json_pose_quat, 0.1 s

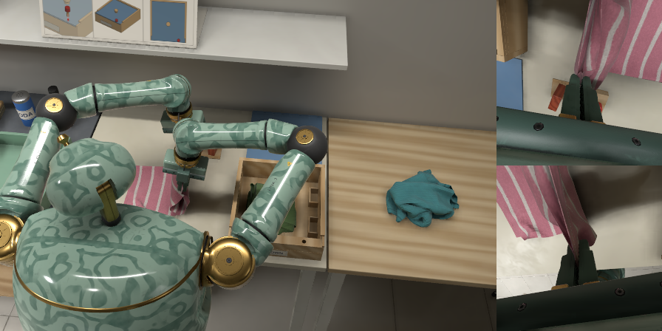R 417 -66 125, 0 17 -98, 0 -98 -17, 2. L 546 -64 151, 1 -12 -99, 1 99 -12, 2. Base. Camera -398 -320 1213, 64 6 -77, 11 -99 2
{"right": {"position": [0.417, -0.066, 0.125], "rotation": [0.087, -0.996, 0.002, -0.001], "gripper": 0.002}, "left": {"position": [0.546, -0.064, 0.151], "rotation": [0.004, 0.003, 0.998, -0.061], "gripper": 0.002}, "base": [0.000, 0.000, 0.000]}

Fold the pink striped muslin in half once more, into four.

{"right": {"position": [0.415, -0.057, 0.124], "rotation": [0.074, -0.997, -0.003, -0.005], "gripper": 0.000}, "left": {"position": [0.548, -0.051, 0.149], "rotation": [0.008, 0.000, 0.998, -0.063], "gripper": 0.000}}
